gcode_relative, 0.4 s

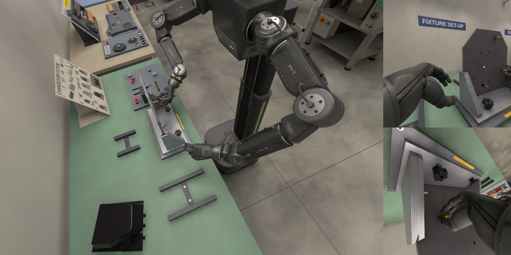R 510 -21 1018, 100 0 -4, -3 77 -64, 3, tips 13 30 104, 21 46 105, 6 44 104, -9 36 47, -18 35 43. L 446 315 1032, 30 -73 -61, -89 2 -46, 30, tips 12 -18 104, 20 -61 106, 5 -61 106, -8 -34 55, -18 -33 50. Base. Camera 518 687 1701, -13 -56 -82, -92 37 -11

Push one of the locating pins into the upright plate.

T1 G91 G1 X8.4 Y0.2 Z-0.4 A0.0 B0.0 C0.0 S0.0
